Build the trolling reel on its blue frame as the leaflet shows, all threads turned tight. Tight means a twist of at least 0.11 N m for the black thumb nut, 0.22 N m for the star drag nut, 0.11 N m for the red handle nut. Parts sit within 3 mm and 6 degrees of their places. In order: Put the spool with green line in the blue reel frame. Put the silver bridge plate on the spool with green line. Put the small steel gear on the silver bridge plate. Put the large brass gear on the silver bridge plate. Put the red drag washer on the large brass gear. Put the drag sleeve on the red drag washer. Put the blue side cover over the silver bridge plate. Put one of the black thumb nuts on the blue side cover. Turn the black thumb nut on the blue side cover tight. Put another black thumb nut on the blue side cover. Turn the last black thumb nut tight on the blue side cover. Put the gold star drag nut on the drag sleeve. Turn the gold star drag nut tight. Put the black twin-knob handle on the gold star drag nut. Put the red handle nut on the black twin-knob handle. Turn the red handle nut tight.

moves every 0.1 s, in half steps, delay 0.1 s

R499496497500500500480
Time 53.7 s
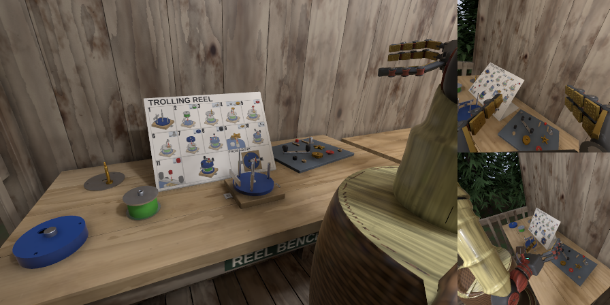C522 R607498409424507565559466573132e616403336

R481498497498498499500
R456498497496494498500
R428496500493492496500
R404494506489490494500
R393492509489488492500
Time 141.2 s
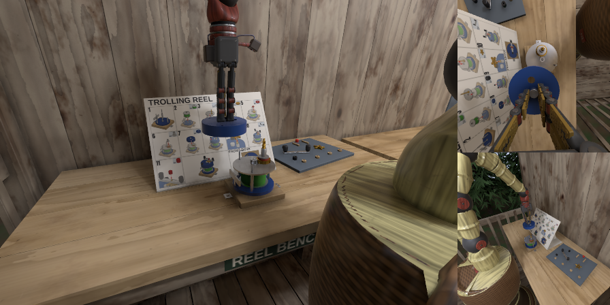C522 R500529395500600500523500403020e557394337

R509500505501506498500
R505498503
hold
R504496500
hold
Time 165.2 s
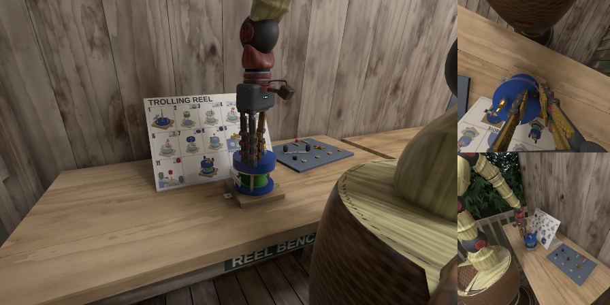C522 R516553378500600499448499415027e557398337

R503496499502390501500
R503496499502390501500
R503498499502390501500
R503498499502390501500
R501498498502390501500
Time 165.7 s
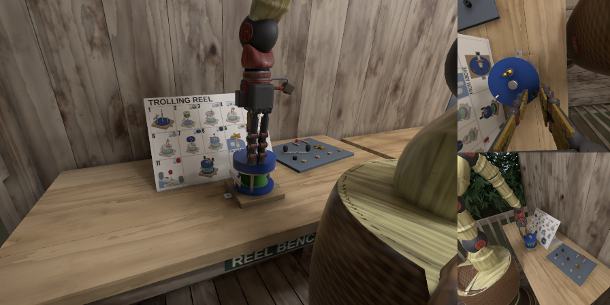C522 R516553378500600500547500412027e557398336

R501496498502390501500
R503496499502390501500
R504498497500390500500
R504498497500390500481
R503498499502390501500
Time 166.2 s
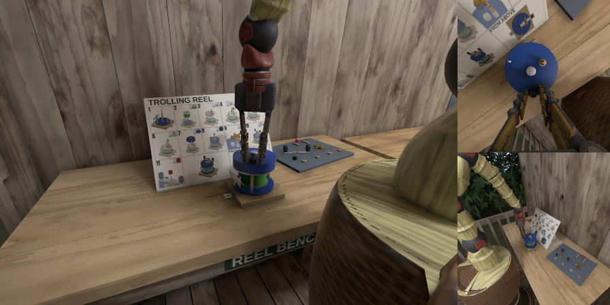C522 R516553378500600499600500496027e557398336

R503496499502398501500
R503496499500438500500
R503496499500478500500
hold
hold
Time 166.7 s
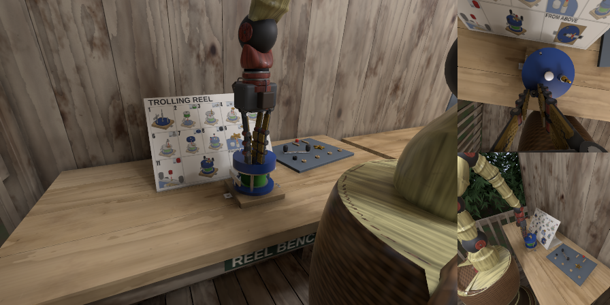C522 R516553378500600500585500553017e557398336

hold
hold
R504498500500546500500
R504498502500592500500
R504498502500610500500
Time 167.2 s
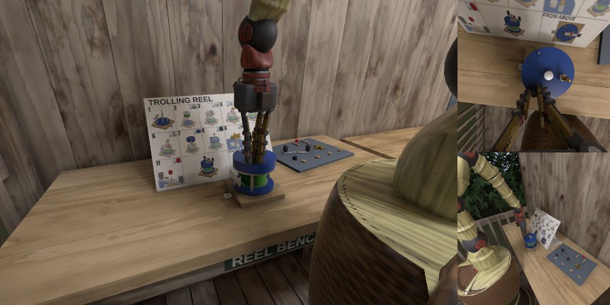C522 R516553378500600500595500532016e557398336

R504498502498612499500
R505498503498612499500
R506498501500612500500
R506498501500612500500
R508498502498610499500
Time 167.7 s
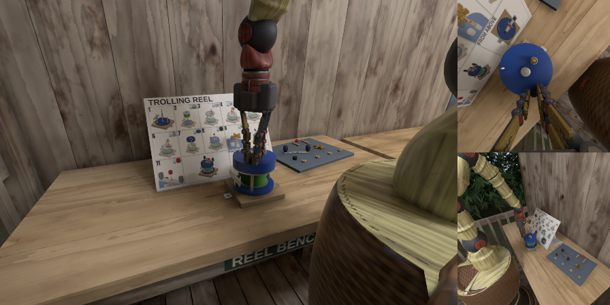C522 R516553378499600500575500434016e558398336

R509498500498612499500
R509498500499612497500
R509498500499612497500
R510498498498612499500
R510498498498610499500
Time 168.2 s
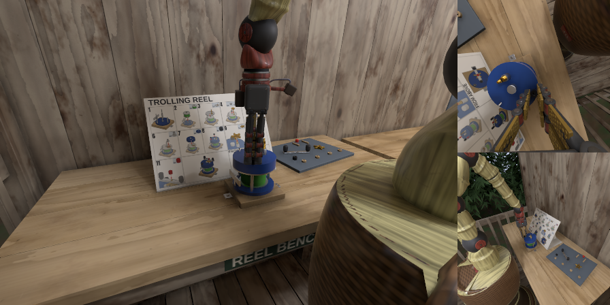C522 R516553378499600500481500402015e558398336

R508498498496610498500
R508498498496612498500
R509498496498612499500
R509498496498612499500
R507498495496612498500
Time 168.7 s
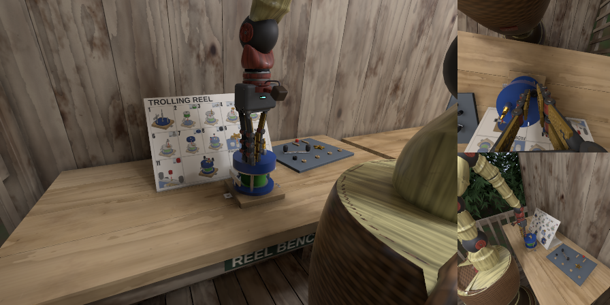C522 R516553378499600500406499466015e558398336

R506498497496612498500
R506498497498612499500
R506498497498612499500
R505498496498610499500
R505498496498610499500
